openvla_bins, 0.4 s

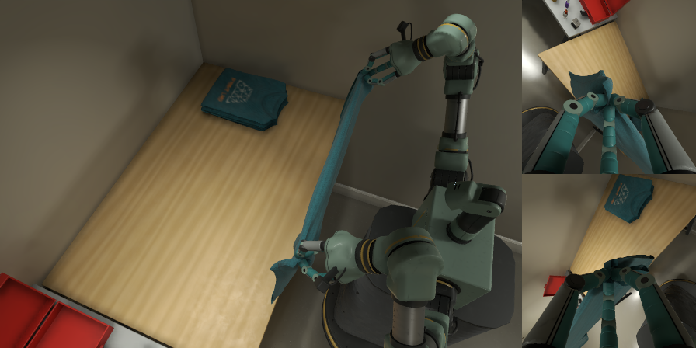R 306 -288 1049, -64 17 75, 67 60 44, 3, tips 0 -6 147, 7 7 146, -11 6 146. L 87 170 759, -64 17 75, -67 -60 -44, 2, tips 0 7 146, 7 -7 146, -9 -5 143. Base. Camera 1297, -3 -54 -84

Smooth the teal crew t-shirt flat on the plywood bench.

128 128 128 128 128 128 64 128 128 128 128 128 128 128 128 128 128 128 128 128 128 128 57 128 128 128 128 128 128 128 128 128 128 128 128
